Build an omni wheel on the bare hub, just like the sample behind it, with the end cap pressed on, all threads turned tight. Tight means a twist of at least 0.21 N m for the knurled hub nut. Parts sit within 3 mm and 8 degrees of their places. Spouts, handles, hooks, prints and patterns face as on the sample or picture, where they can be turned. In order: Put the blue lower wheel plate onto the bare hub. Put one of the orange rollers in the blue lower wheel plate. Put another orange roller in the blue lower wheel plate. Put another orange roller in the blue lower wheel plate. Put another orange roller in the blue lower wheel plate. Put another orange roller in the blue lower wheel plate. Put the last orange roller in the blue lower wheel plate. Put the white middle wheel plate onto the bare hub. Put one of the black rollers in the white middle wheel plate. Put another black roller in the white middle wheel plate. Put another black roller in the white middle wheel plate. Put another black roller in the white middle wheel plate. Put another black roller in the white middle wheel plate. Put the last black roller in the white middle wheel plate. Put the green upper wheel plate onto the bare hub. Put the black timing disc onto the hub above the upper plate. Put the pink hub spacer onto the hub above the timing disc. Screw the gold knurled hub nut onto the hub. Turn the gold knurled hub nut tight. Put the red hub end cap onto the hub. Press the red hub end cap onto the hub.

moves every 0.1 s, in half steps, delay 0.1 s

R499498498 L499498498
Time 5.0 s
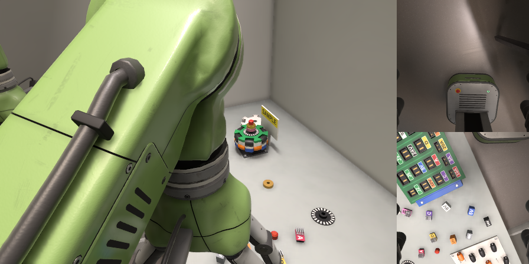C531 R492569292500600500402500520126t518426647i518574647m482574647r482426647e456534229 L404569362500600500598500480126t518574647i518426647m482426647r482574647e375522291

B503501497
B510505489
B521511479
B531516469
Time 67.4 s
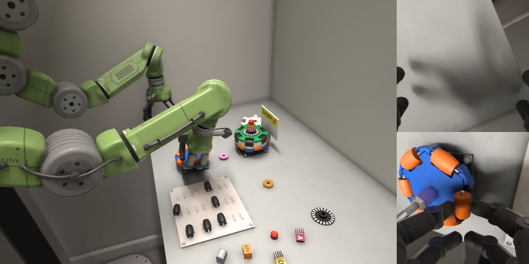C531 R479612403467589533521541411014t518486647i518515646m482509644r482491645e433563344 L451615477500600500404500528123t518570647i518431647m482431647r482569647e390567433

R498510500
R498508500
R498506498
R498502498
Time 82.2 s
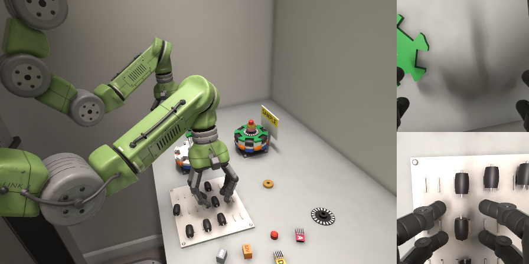C531 R496615368506597476403501477033t518475647i518525647m482524646r482476646e435568332 L457612476501600499400500493123t518569647i518431647m482432647r482569647e405572424

L472524528502468502500
L486514512502484500500
hold
L500500498502500500500
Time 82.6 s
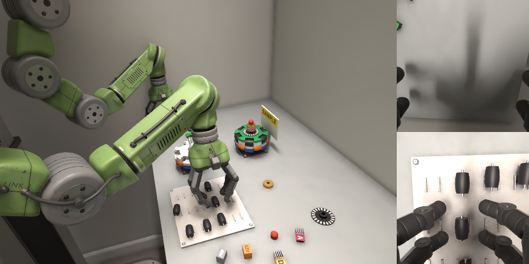C531 R496615368506597476403501477033t518475647i518525647m482524646r482476646e435568332 L452617482500600499404500472123t518569647i518431647m482432647r482569647e405574424

hold
L500498498
hold
hold
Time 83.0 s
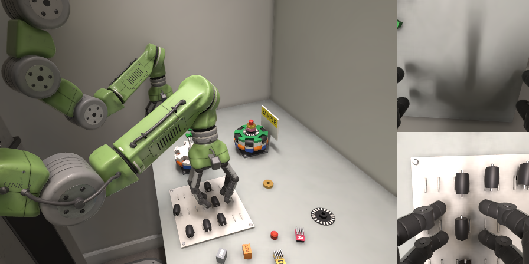C531 R496615368506597476403501477033t518475647i518525647m482524646r482476646e435568333 L452617482500600500404500472123t518569647i518431647m482432647r482569647e405575424

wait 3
R500514496t500506500i500494500m500495500r500505500 L500498498
R502526496t500512500i500488500m500489500r500511500
R502522496t500512500i500488500m500489500r500511500
R500512498t500503499i500496499m500497499r500503499
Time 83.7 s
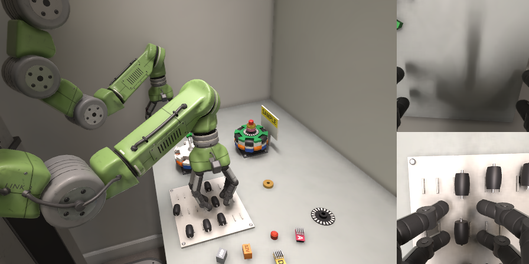C531 R496618367506597476403500477019t518483647i518518647m482518647r482482647e435570332 L452617482500600500404500472123t518569647i518431647m482432647r482569647e405575424

R498506498t500505498i500492497m500493498r500507498
Rt500501500i500498500m500499500r500501500
Rt500506499i500493499m500493499r500507499
Ri500495499m500494498r500507498
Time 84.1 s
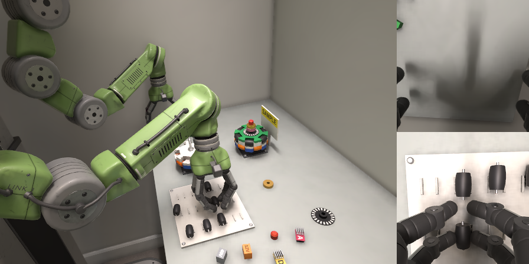C531 R496620367506597476403501477007t518488646i518511646m482515646r482485646e435571332 L452617481500600500404500472123t518569647i518431647m482432647r482569647e405575424

hold
Rm500494498
L498498498
hold
R498500498
R498496498
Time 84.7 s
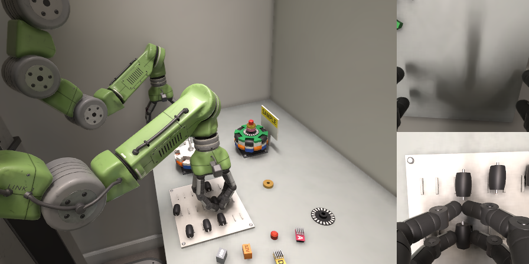C531 R496620367506597476403501477000t518492645i518507645m482514646r482485646e435571332 L452617481500600500404500472123t518569647i518431647m482432647r482569647e405575424

R500492500500498502500
R508480508500492502500
R514468522498486504500
R517460556496472510500
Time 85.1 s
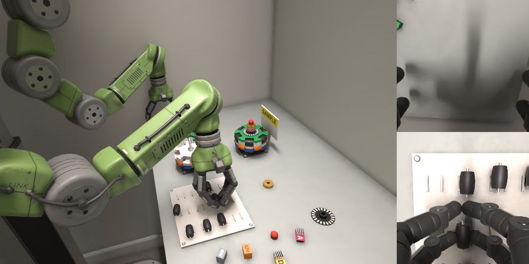C531 R498616369506597476404498471000t518492645i518507645m482515646r482486646e437568335 L452617481500600500404500472123t518569647i518431647m482432647r482569647e405575424

R515458590494458516500
R505460610492452518500e553434581
R495464614490450516500
R487468614488450514500
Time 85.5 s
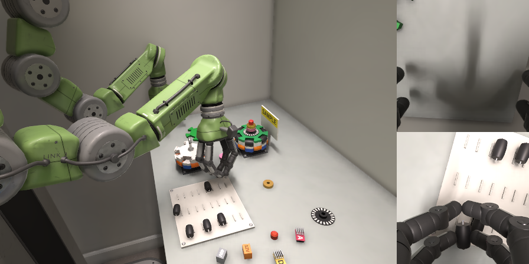C531 R500608388502596472418486445000t518492645i518507645m482514646r482486646e446559347 L452616481500600500404500472123t518569647i518431647m482432647r482569647e405574424

R481474614488450514500
R477474616488450514500
R471480614486450512500
R461492608486450510500
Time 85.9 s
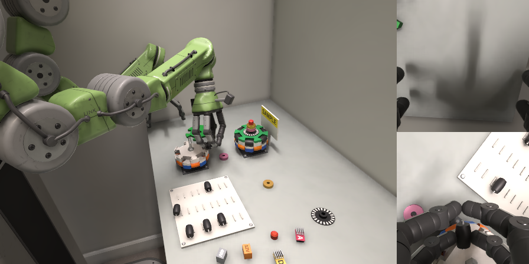C531 R496603414504592462446470421000t518492645i518507645m482514646r482486646e453545368 L452617482500600500404500472123t518569647i518431647m482432647r482569647e405574424

R455504592486454508500
R461516552490466504500
R472526512496480502500
R486522494
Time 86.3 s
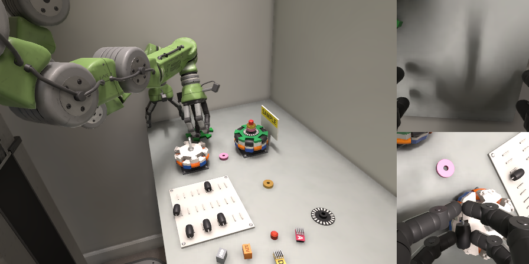C531 R487605430512588454474458413000t518492645i518507645m482514646r482486646e451538387 L452617482500600500404500472123t518569647i518431647m482432647r482569647e405574424

hold
hold
hold
hold
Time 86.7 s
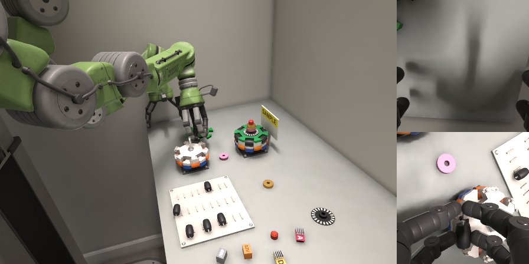C531 R487606429512589455474459412000t518492645i518507645m482514646r482486646e450539387 L452617481500600500404500472123t518569647i518431647m482432647r482569647e405574424

hold
R498498496
hold
R500500494
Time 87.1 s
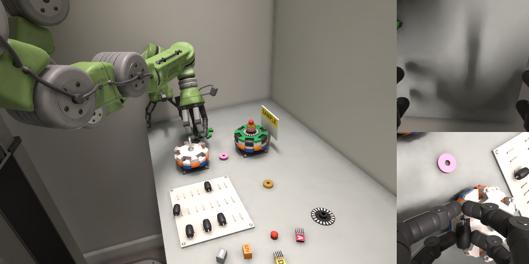C531 R487606429512589455474459412000t518492645i518507645m482514646r482486646e450539386 L452617482500600500404500472123t518569647i518431647m482432647r482569647e405574424

R500502494
R500504494
R498506496
R498508498
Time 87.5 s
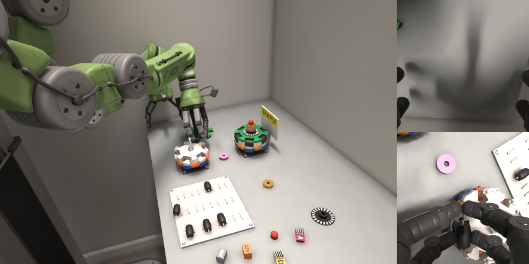C531 R487607428512589455474459412000t518492645i518507645m482514646r482486646e450539386 L452617482500600500404500472123t518569647i518431647m482432647r482569647e405574424

R498506498
hold
R498500496
hold
hold
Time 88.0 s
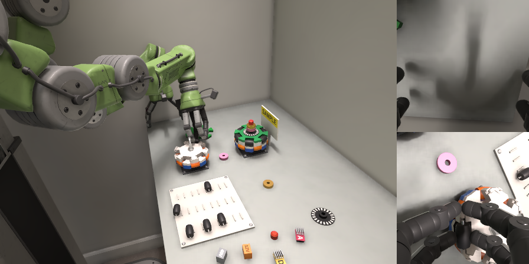C531 R487609428512589455474459412000t518492645i518507645m482514646r482486646e450540386 L452617482500600500404500472123t518569647i518431647m482432647r482569647e405574424

hold
hold
hold
R500498496
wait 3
R498500496t500499500i500501500m500495498r500505498
Rt500493501i500508501m500501500r500499500
R498500498t500486501i500515502m500508500r500492500
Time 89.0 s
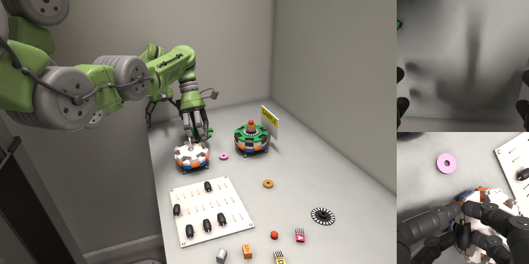C531 R487609428512589455474459412000t518491645i518507645m482515646r482485646e450540386 L452617482500600500404500472123t518569647i518431647m482432647r482569647e405574424

Rt500485501i500516502m500510500r500490500
R498496498
R500492500
R508484498502508498500t500499500
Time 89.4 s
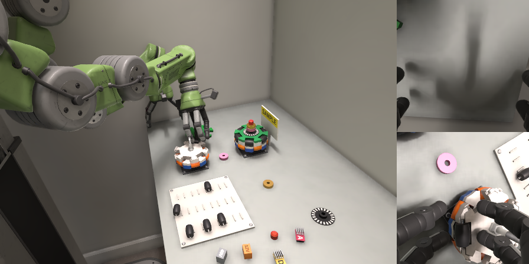C531 R487608428512589455474459412032t518475646i518524647m482524646r482476646e450540386 L452617482500600500404500472123t518569647i518431647m482432647r482569647e405574424

R520474492506518498500
R532472464512530496500
R535478434516542492500
R529486414516548490500
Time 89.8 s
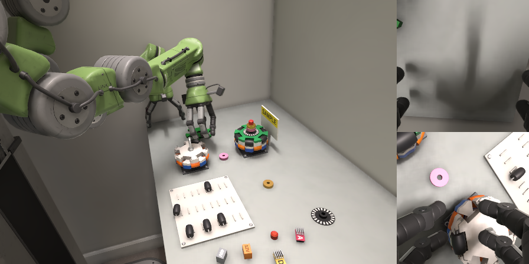C531 R493604422506592461454468417033t518475646i518524647m482525646r482475646e453542378 L452617482500600500404500472123t518569647i518431647m482432647r482569647e405574424

R521492406514550490500
R511500406514550488500
R505504408512550486500
R501512410510548486500
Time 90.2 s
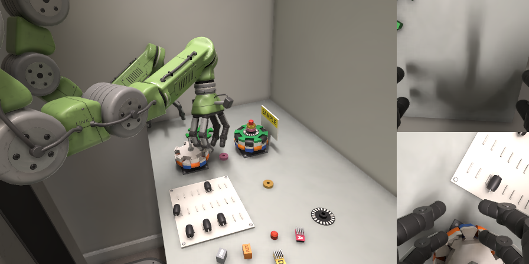C531 R497603402502596470424482437033t518475646i518524647m482525646r482475646e450551359 L452617481500600500404500472123t518569647i518431647m482432647r482569647e405574424

R495520410508548486500
R487532416506550484500
R479542426506548484500
R476544450504538486500
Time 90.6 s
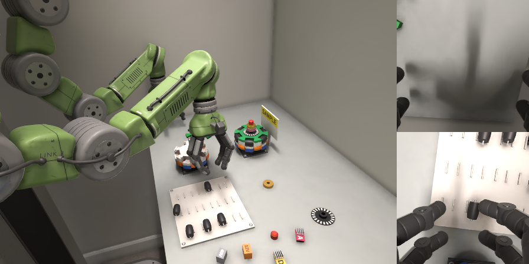C531 R494610385504597476405496469033t518475646i518524647m482525646r482475646e442562343 L452617481500600500404500472123t518569647i518431647m482432647r482569647e405574424

R478536474502528490500
R486522490500516496500
hold
hold
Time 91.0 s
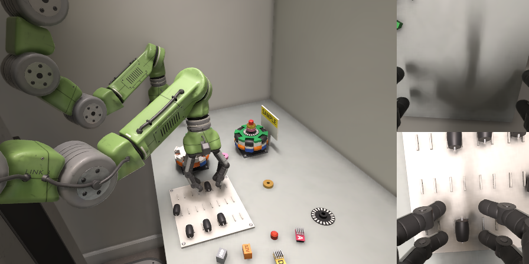C531 R492615382505597476402500482033t518475646i518524647m482525646r482475646e438566339 L452617481500600500404500472123t518569647i518431647m482432647r482569647e405574424

hold
R498514498t500502500i500497500m500498500r500502500
R500526496t500508500i500491500m500492500r500508500
R500522498t500511500i500488500m500489500r500511500
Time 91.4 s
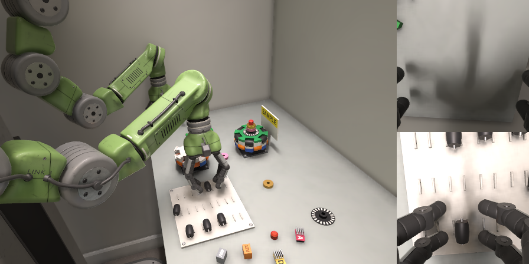C531 R492618382504597476402500481028t518478646i518522647m482523646r482477646e438568339 L452617481500600500404500472123t518569647i518431647m482432647r482569647e405574424

R500512498t500511500i500494499m500489500r500511500
Rt500505500i500494499m500495500r500505500
Rt500501500i500499500r500501500
R498500498t500502499i500494498m500495498r500505498
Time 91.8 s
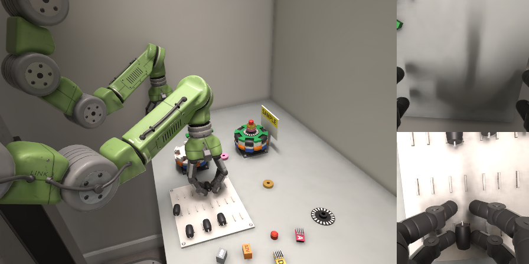C531 R492619382505597476402500481010t518487646i518513646m482515647r482484647e438568339 L452617481500600500404500472123t518569647i518431647m482432647r482569647e405574424

Ri500494497m500494497r500507497
Rt500504499i500493498m500493498r500508498
Rm500493498r500507498
Rt500502499r500507498
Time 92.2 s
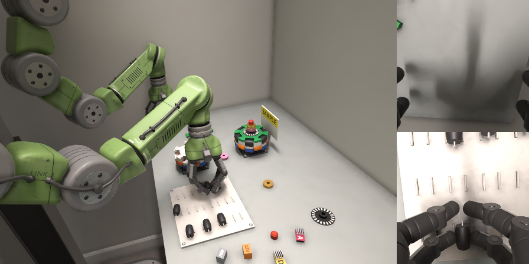C531 R492620382505597476402500481000t518491645i518507644m482515646r482485647e438569339 L452617481500600500404500472123t518569647i518431647m482432647r482569647e405574424

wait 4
R498502500
hold
R498500498
hold
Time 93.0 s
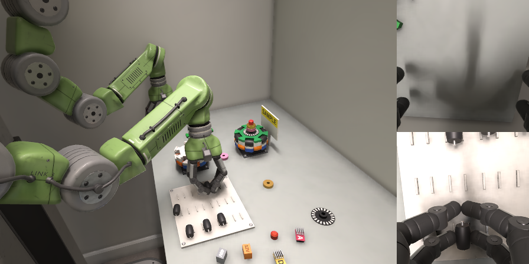C531 R492620382505597476402500481000t518491645i518506644m482515646r482485647e438569339 L452617481500600500404500472123t518569647i518431647m482432647r482569647e405574424

hold
R498498498
R498492498
R500476502500498502500
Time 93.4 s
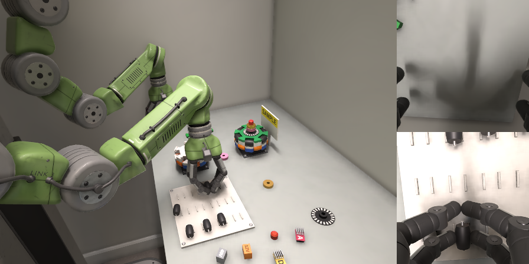C531 R492619382504597476402500481000t518491645i518506644m482515647r482485647e438568339 L452617481500600500404500472123t518569647i518431647m482432647r482569647e405574424

R502460512498498506500
R504448540496498516500
R509444570494498526500
R513454588494498530500
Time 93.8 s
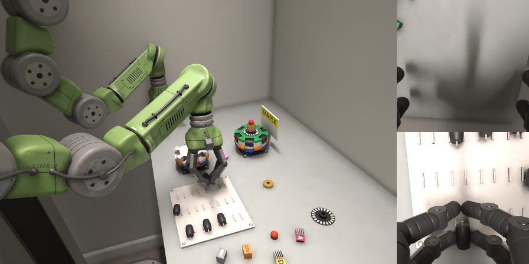C531 R492610388496597474402491480000t518491645i518506644m482515647r482485647e447558349 L452616481500600500404500472123t518569647i518431647m482432647r482569647e405574424

R511466594494496530500
R507478588494496528500e569404593 Le500502500
R505488582496498524500e563416589
R503498570498498520500e553454577 Le502502502
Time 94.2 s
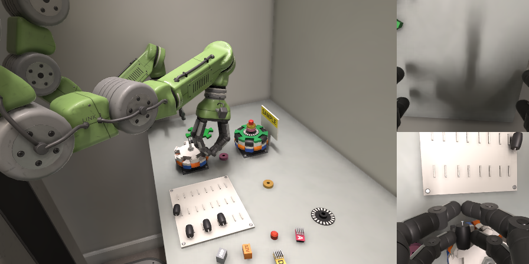C531 R494604408476592468408468479000t518491645i518506644m482515647r482485647e462538370 L452617482500600500404500472123t518569647i518431647m482432647r482569647e405574424

R496510542500498514500
R492518516500500506500
R492516502
R496504498502500500500
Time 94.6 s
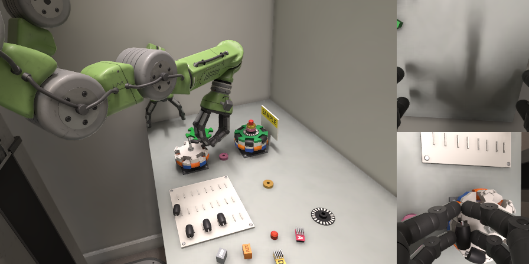C531 R494606416468588466411460479000t518491645i518506644m482515647r482485647e467537377 L452617482500600500404500472123t518569647i518431647m482432647r482569647e405574424

hold
hold
hold
R498504496500504500500
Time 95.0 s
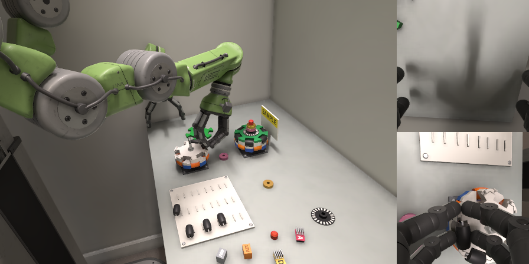C531 R493606416468589467411460478000t518491645i518506644m482515647r482485647e467537377 L452617481500600500404500472123t518569647i518431647m482432647r482569647e405574424

R496508496500506500500
R498510496
R498510496
hold
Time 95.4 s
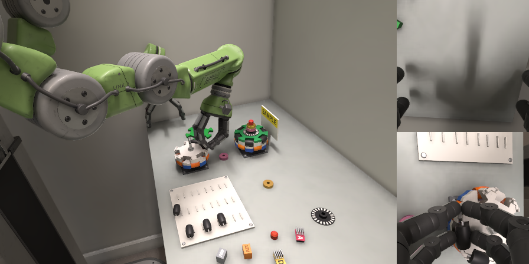C531 R493608416467589467411460481000t518491645i518506644m482515647r482485647e467539376 L452617481500600500404500472123t518569647i518431647m482432647r482569647e405574424

hold
hold
R498500498
hold
Rt500496501i500504501m500497499r500503499
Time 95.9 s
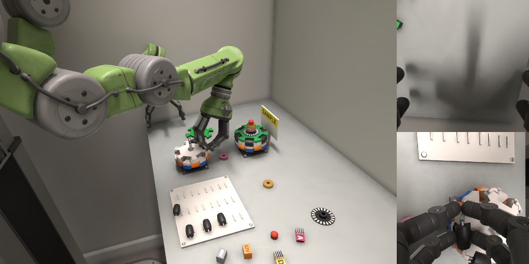C531 R493609416467589468411460481000t518491645i518506644m482515647r482485647e467540377 L452617482500600500404500472123t518569647i518431647m482432647r482569647e405574424

R498500498t500490502i500512502m500504500r500496500
Rt500486502i500517502m500509500r500491500
Rt500488501i500515502m500510500r500491500
R500496498i500509501
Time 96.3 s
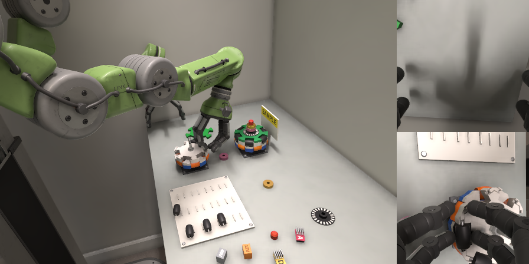C531 R493609416467589468411460481022t518480647i518518646m482520647r482480647e467540377 L452617482500600500404500472123t518569647i518431647m482432647r482569647e405574424

R502490498i500504500m500503500
R502476494502502496500
R500466486502504494500
R488474458502506490500
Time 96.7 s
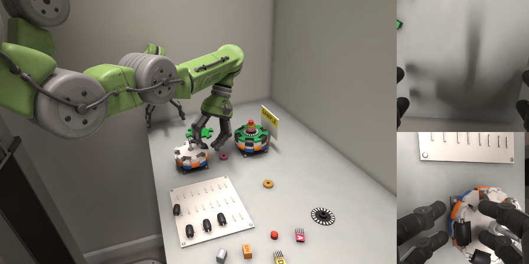C531 R494606416468590469409462482033t518475647i518524647m482525647r482475647e465538375 L452617482500600500404500472123t518569647i518431647m482432647r482569647e405574424

R473488432502506486500
R463498418502508484500e439518419 Le502502502
R459504410502508484500e433518413
R455512406500510484500e427524409 Le500498500
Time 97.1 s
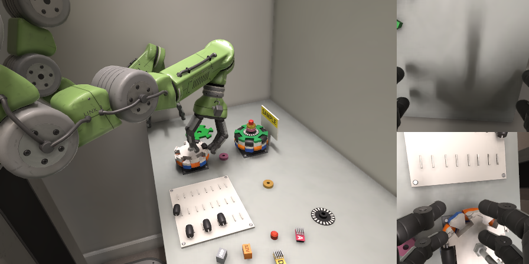C531 R489604402477593473405472486033t518475647i518524646m482525647r482475647e452543356 L452617481500600500404500472123t518569647i518431647m482432647r482569647e405574424

R453520402500510482500e423540405
R451524398500510480500e417544399
R451526394500512480500e415542397 Le500494500
R449532393500512478500
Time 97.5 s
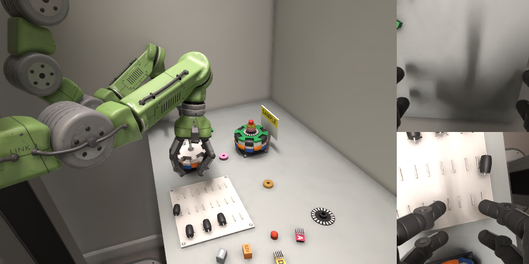C531 R479608381489596476401487493033t518475647i518524646m482525647r482475647e434552334 L452617482500600500404500472123t518569647i518431647m482432647r482569647e405574424

R453534406498510480500
R465532434498508486500
R480524462
R492512484498502498500
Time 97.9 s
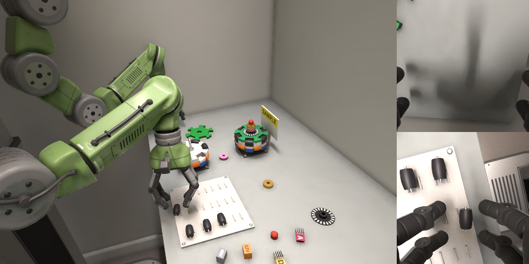C531 R471614364500597476400500500033t518475647i518524646m482525647r482475647e421557319 L452616481500600500404500472123t518569647i518431647m482432647r482569647e405573424

hold
hold
hold
R500514498t500505500i500495500m500495500r500505500
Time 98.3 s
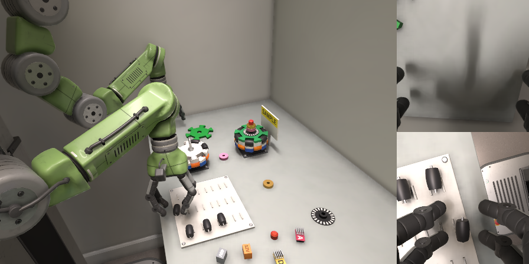C531 R470615363500597476400500501033t518475647i518524646m482525647r482475647e421557319 L452617481500600500404500472123t518569647i518431647m482432647r482569647e405574424

R500526496t500511500i500490500m500489500r500511500
R500524496t500512500i500488500m500488500r500512500
R500514498t500503499i500496499m500496499r500504499
Rt500505498i500492497m500492497r500508497
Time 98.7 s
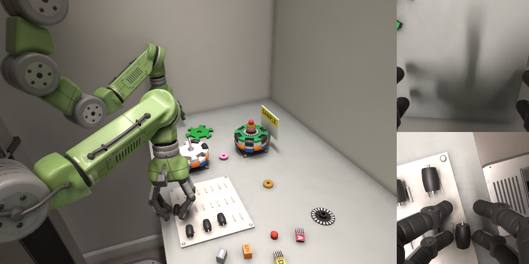C531 R471620362500597476400500501013t518486647i518515647m482516647r482485647e421560319 L452617481500600500404500472123t518569647i518431647m482432647r482569647e405573424

hold
Rt500505499i500494499m500492498r500508498
R498500500r500507498
Rt500501500
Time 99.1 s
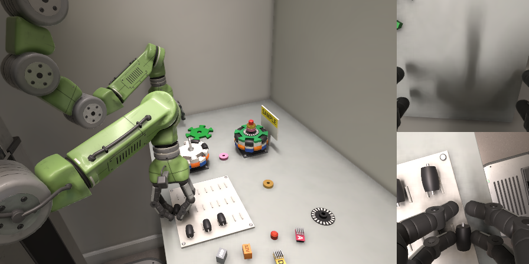C531 R471620362500597476400500501005t518489645i518510644m482515646r482485646e421560319 L452617481500600500404500472123t518569647i518431647m482432647r482569647e405574424

hold
hold
R498496498
R498492500
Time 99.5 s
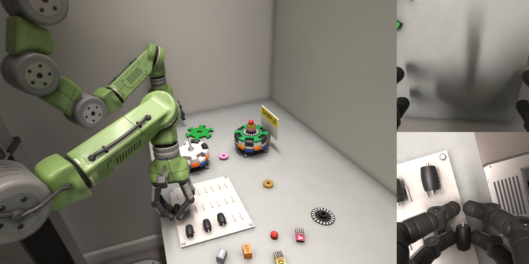C531 R471620362500597476400500501002t518490645i518508645m482515646r482485646e421560319 L452617481500600500404500472123t518569647i518431647m482432647r482569647e405574424

R490482504500504498500
R480472514500510494500
R470466546500520488500
R463466578498530484500
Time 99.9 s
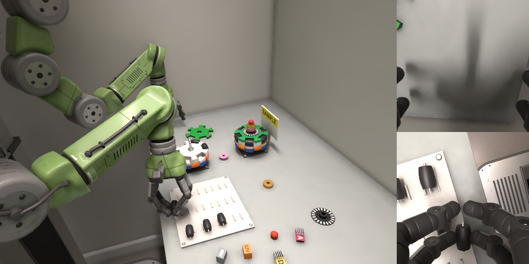C531 R469616364501597476400502504002t518490645i518508645m482515646r482485646e421558318 L452617481500600500404500472123t518569647i518431647m482432647r482569647e405574424

R467468602496538482500
R477472614496540482500
R485474618496540482500e535472608 Le500502500
R491476616494540482500e529462616
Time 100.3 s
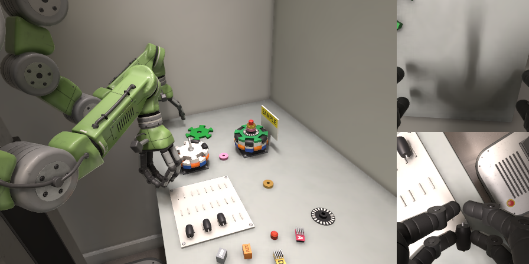C531 R462609388508595471407518533002t518490645i518508645m482515646r482485646e430555338 L452617481500600500404500472123t518569647i518431647m482432647r482569647e405574424

R497480614494540482500e527454624 Le500500500
R503484610492538482500e525448626 Le500502500
R513488602492534484500e527458624
R523492594494532486500e529466618
